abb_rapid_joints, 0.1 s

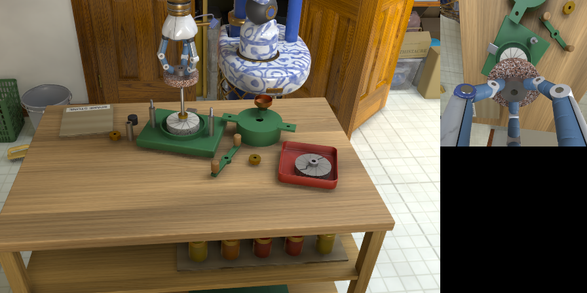R joints 59 30 37 79 -18 77 -3, 478 -286 227, 1 0 -100, 95 -32 1, 32, tips 0 -23 146, 21 13 145, -22 13 146. Torso joints 523. Base. Camera 1572 -287 761, -80 8 -59, 9 100 2
MoveAbsJ [58.9,30.4,37.1,78.7,-18.3,76.6,-2.7], vmax, fine, tool0;
g_MoveTo 32.3;
Set_thumb [0.0,-23.0,145.7];
Set_index [20.8,12.7,145.3];
Set_middle [-21.6,12.9,146.3];
Set_torso [522.6];
Set_base [0.0,0.0,0.0];

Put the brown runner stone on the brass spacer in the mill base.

MoveAbsJ [59.1,30.3,37.0,79.6,-18.2,75.6,-2.7], vmax, fine, tool0;
g_MoveTo 17.4;
Set_thumb [0.0,10.1,125.7];
Set_index [-18.5,-7.1,114.5];
Set_middle [18.7,-13.0,112.1];
